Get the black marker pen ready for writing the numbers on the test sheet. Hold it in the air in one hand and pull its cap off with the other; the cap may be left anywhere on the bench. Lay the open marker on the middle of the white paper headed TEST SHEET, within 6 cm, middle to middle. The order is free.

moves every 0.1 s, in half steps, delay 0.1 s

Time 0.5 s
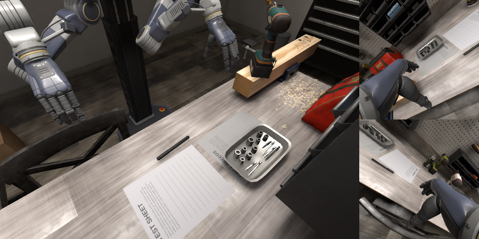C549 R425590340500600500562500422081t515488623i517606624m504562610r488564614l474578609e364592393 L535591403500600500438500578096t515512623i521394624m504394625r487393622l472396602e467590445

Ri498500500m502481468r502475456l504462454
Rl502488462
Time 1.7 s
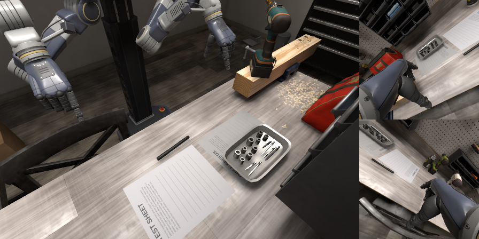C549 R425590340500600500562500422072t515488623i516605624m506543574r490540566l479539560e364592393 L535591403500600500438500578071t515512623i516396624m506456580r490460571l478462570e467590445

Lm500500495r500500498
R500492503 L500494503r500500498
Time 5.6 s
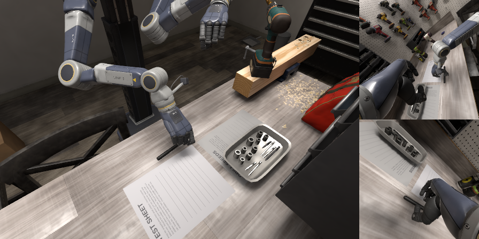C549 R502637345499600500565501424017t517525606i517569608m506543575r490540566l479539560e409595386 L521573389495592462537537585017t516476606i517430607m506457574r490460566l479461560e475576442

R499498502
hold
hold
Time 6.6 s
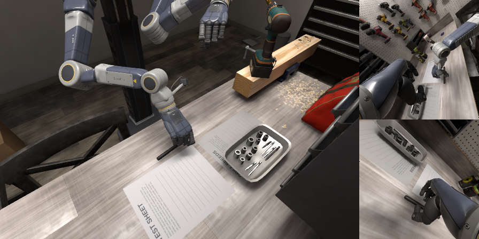C549 R501637345499600500565500424017t517525606i517569608m506543575r490540566l479539560e409595386 L521573389495592462537537585017t516476606i517430607m506457574r490460566l479461560e475576442

R501532508500500497500t500501500i500499500
R502534507t500504499i500496498m500500499r500500499l500500499
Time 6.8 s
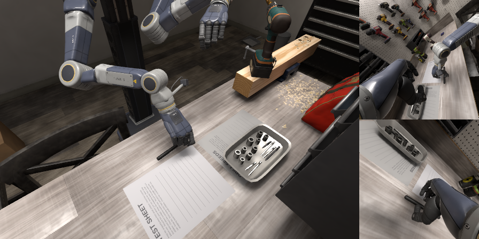C549 R502638346499600500565500424017t517525606i517569608m506543575r490540566l479539560e409596387 L521573389495592462537537585017t516476606i517430607m506457574r490460566l479461560e475576442

R499528504t500502500i500498500r500499500
R500520503t501505499i501495498m500500498r500500499e500500500
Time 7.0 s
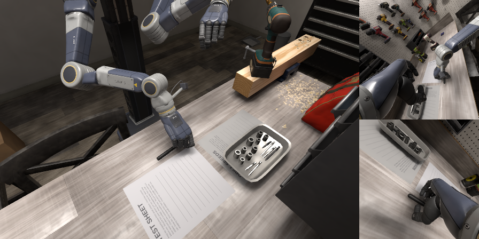C549 R502643346501600500565500424014t517527606i517567607m506543574r490540566l478539560e409598389 L521573389495592462537537585017t516476606i517430607m506457574r490460566l479461560e475576442

R500514503t500500501i500500501m500500501r500500501l501500500
R500516503t500503499i500497499m500501500r500500499
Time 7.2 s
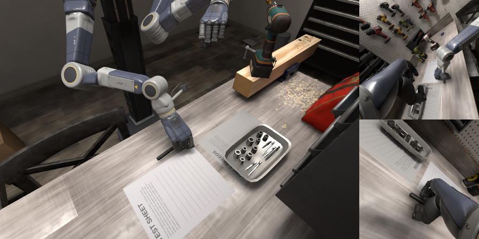C549 R502644346501600500565499424013t517527605i517566607m506543573r490540566l478539559e408598389 L521573389495592462537537585017t516476606i517430607m506457574r490460566l479461560e475576442

Rt501511497i501490496m500500498r500500497l501500498
R499514502t502519493i503483492m500500497 L503500500
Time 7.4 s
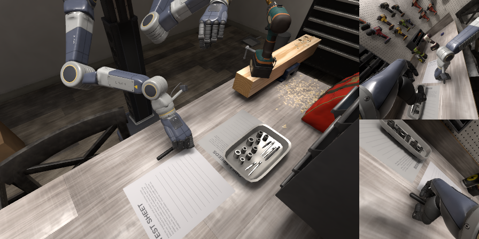C549 R502644346501600499565499424011t517528605i518565606m506543574r490540566l479539559e408598389 L520573389495592462537537585017t516476606i517430607m506457574r490460566l479461560e475576442

Rt503520492i504482491m500500497r500500497l500500497
Rt503517494i503485494m500500497r500500497l500500497
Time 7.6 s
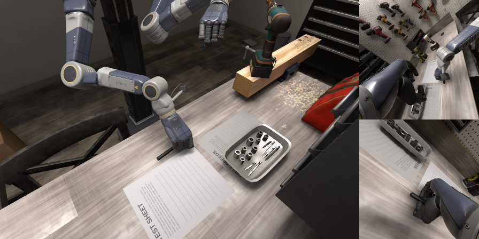C549 R502645346501600500565499424001t517535602i519559603m506543572r490540564l479539558e409598389 L521573389495592462537537585017t516476606i517430607m506457574r490460566l479461560e475576442

Rm500500497
Rt503517493i503484493m500500497r500500497l501501498
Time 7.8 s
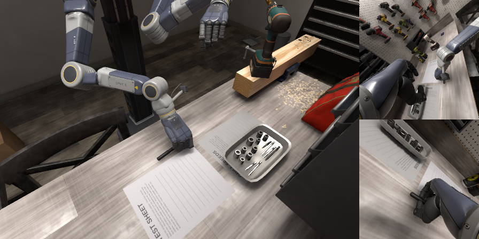C549 R502644346501600500565499424000t517536602i519559603m506544570r490540562l479539556e408598389 L521573389495592462537537585017t516476606i517430607m506457574r490460566l479461560e475576442

Rt503517491i503483491m500500497r500500497l501501498
Rt503515493i503484493m500500497l500501498
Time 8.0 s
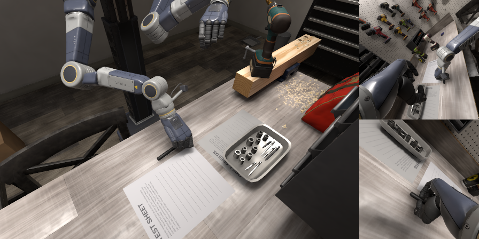C549 R502644346502600499565499424000t517537603i519559605m506543568r490540561l479540555e408598389 L521573389495592462537537585017t516476606i517430607m506457574r490460566l479461560e475576442

R497510503t502512494i502487494m500500497r500501498l500500498 L500500500500502500500
R499502504500496503500t502511495i502488495m500501498l500501499 L498498499498506499500
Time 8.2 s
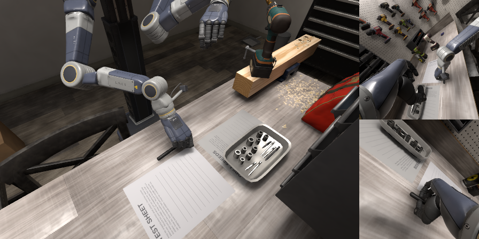C549 R502644346502600499565499424000t518536603i519559605m506544566r490540559l479540553e408598389 L521573389495592462537537585017t516476606i517430607m506457574r490460566l479461560e475576442

R499488504497494500500t501510496i501489496r500502499 L495496496494512498500
R500468510493484497500t500507497i498492497m500501501 L492494494493520497500e508490493
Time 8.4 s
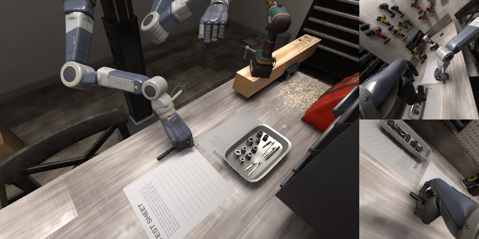C549 R502643346501600499566499425000t518537604i523558606m506544564r490541558l479541552e408598389 L520573388494592461540538584017t516476606i517430607m506457574r490460566l479461560e476576441

R499446514487474494500 L491492492491524495500
R497436523482466491500t502511495i501488494m500500502r499500501l500499501 L488490493490526497500
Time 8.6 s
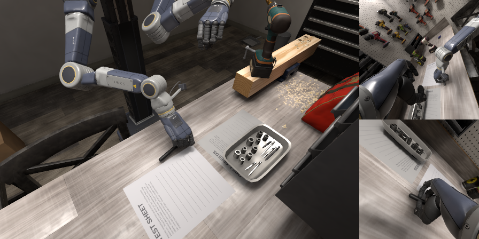C549 R502641346502600497570496428000t517537604i519558607m506544564r490542558l479541552e406598389 L520572387493591460545539580017t516476606i517430607m506457574r490460566l479461560e476575441

R496434527479460488500t502512494 L488490493490528497500
R496438530477456487500t503513493i503487493e454488497 L490488490488528496500e528498494
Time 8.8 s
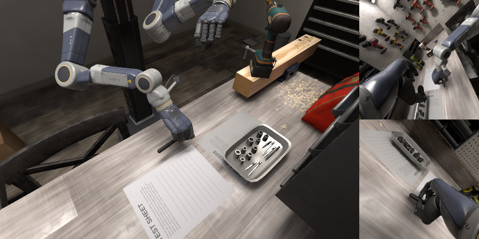C549 R502632349508599489580487442000t517536605i518558607m506544566r490542558l479541553e400597389 L518571386489589457556542572017t516476606i517430607m506457574r490460566l479461560e479574440

R497440533477456487500t503515492i503486492e454482494 L492490488488528496500e558538511
R498444537479458488500e455480495 L490494490490528497500e569548517
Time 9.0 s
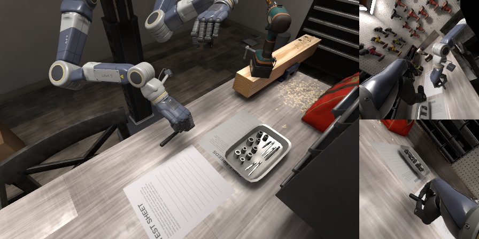C549 R502627351514598483586480454000t517536605i518558607m506544566r490541558l478540553e397596389 L517570385487588454562543565017t516476606i517430607m506457574r490460566l479461560e481574440

R497446542479456488500 L489494491491528498500e558530513
R496446543479456488500t502516491i503485491m500500499 L488490490490528497500e548514508
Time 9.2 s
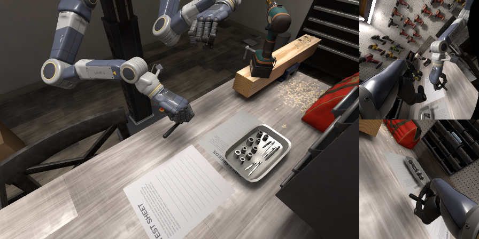C549 R502621355521595478591473470000t517536605i518558607m506544566r490541559l478540553e392594388 L516569383483587453570544557017t516476606i517430607m506457574r490460566l479461560e488579441

R495448545477458487500t502517490i503484490r500501499l500501500 L488492490490528497500e542506505
R495452547477456487500 L488494490490528497500e540500504
